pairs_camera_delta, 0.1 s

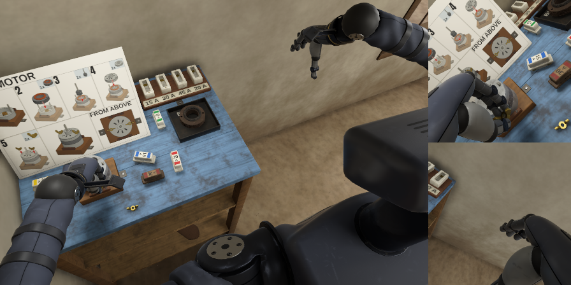R 260 -236 838, -3 53 84, -32 -81 50, 96, tips 15 -12 123, 21 106 124, 4 106 125, -13 107 122, -28 104 102. L -301 111 757, -4 54 84, 20 83 -52, 6, tips 14 -34 125, 24 -55 126, 6 -55 126, -10 -42 58, -22 -41 53. Base. Camera 844, 3 -54 -84

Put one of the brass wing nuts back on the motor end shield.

R: position x=-1 y=-1 z=+0 | L: position x=-9 y=-50 z=+5 rotation rx=-0.1 ry=+1.2 rz=+1.9 grip=-6 thumb thumb_x=+1 thumb_y=-9 thumb_z=-3 index index_x=-1 index_y=+4 index_z=-1 middle middle_x=+0 middle_y=+4 middle_z=-2 ring ring_x=+0 ring_y=+1 ring_z=-1 little little_x=+1 little_y=+0 little_z=-1 | base forward=+0 left=+0 turn_left=+0.0
